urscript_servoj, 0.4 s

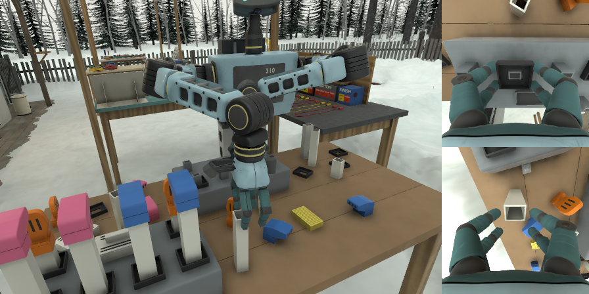R joints 103 28 -110 65 -74 82 36, 589 -200 152, 0 0 -100, -100 4 0, 45, tips 19 -30 131, 19 30 131, -19 30 131, -19 -30 131. L joints 102 -3 -100 102 -81 77 24, 297 -104 124, 0 0 -100, 18 -98 0, 51, tips 19 33 130, 19 -35 131, -19 -35 131, -19 33 131. Torso joints 651. Base. Camera 1020 -345 505, -90 19 -40, 22 97 -4
servoj([1.7965, 0.4971, -1.9227, 1.1423, -1.2941, 1.4383, 0.6361]) # right
rq_move(153) # right
set_thumb([0.019, -0.030, 0.131]) # right
set_index([0.019, 0.030, 0.131]) # right
set_middle([-0.019, 0.030, 0.131]) # right
set_ring([-0.019, -0.030, 0.131]) # right
servoj([1.7733, -0.0566, -1.7498, 1.7877, -1.4094, 1.3423, 0.4140]) # left
rq_move(137) # left
set_thumb([0.019, 0.033, 0.130]) # left
set_index([0.019, -0.035, 0.131]) # left
set_middle([-0.019, -0.035, 0.131]) # left
set_ring([-0.019, 0.033, 0.131]) # left
set_torso([0.651])
set_base([0.000, 0.000, 0.0000])

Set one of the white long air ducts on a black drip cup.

servoj([1.7656, 0.4967, -1.9310, 1.1433, -1.3081, 1.4047, 0.6382]) # right
rq_move(197) # right
set_thumb([0.019, -0.022, 0.131]) # right
set_index([0.019, 0.022, 0.131]) # right
set_middle([-0.019, 0.022, 0.131]) # right
set_ring([-0.019, -0.023, 0.131]) # right
servoj([1.7313, -0.0716, -1.8067, 1.7793, -1.4605, 1.2946, 0.4232]) # left
rq_move(171) # left
set_thumb([0.019, 0.028, 0.130]) # left
set_index([0.019, -0.026, 0.130]) # left
set_middle([-0.019, -0.026, 0.130]) # left
set_ring([-0.019, 0.024, 0.130]) # left
